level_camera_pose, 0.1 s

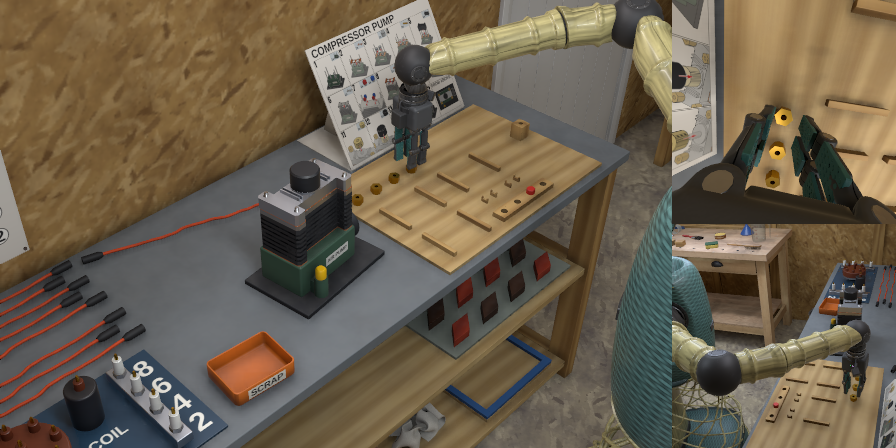R 159 1136 1709, 0 100 0, 60 0 -80, 34. Camera 1197, -1 62 79, 100 1 0
R540784677500600500560500420034

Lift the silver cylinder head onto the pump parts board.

R535777670500600500562500422074
